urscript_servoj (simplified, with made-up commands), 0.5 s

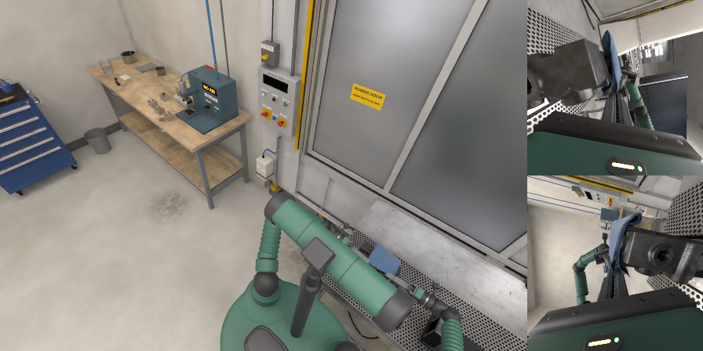R joints 70 94 82 85 -6 74 -31, 508 -169 232, 0 100 -9, 41 -8 -91, 3. L joints 40 65 54 102 48 50 -70, 501 -59 232, 0 -99 -12, -44 -11 89, 2. Torso joints 628. Base. Camera -260 -112 1442, 50 48 -72, 69 -72 -1
right: servoj([1.2189, 1.6343, 1.4293, 1.4821, -0.1001, 1.2864, -0.5485])
right: rq_move(249)
left: servoj([0.7016, 1.1272, 0.9499, 1.7872, 0.8449, 0.8727, -1.2176])
left: rq_move(249)
set_torso([0.628])
set_base([0.000, 0.000, 0.0000])

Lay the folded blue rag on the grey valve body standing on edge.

right: servoj([1.2409, 1.6250, 1.4321, 1.5135, -0.0952, 1.2787, -0.5425])
right: rq_move(214)
left: servoj([0.7190, 1.1185, 0.9637, 1.8154, 0.8527, 0.8645, -1.2319])
left: rq_move(214)
set_base([0.000, 0.000, -0.0001])
